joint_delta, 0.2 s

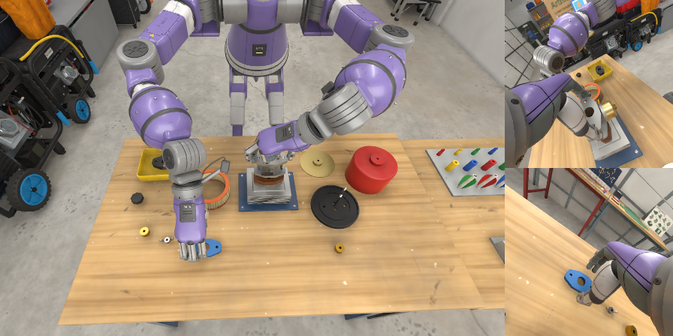R joints 116 28 -94 60 64 -51 43, 728 -168 46, 1 0 -100, 100 1 1, 56, tips 15 12 125, 21 82 125, 4 82 125, -13 83 122. L joints 122 21 -84 62 122 -77 -49, 569 4 167, -17 -2 -98, 1 100 -2, 76, tips 15 -3 125, 23 -95 127, 6 -93 126, -10 -43 56. Torso joints 340. Base. Camera 939 -57 631, -59 2 -81, 3 100 1

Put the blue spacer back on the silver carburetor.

R480466490434515530480501t500499500i500500500r500500500 L482500498501491512491485t500483500i500500500m500514499r500500500 T501 B500500500
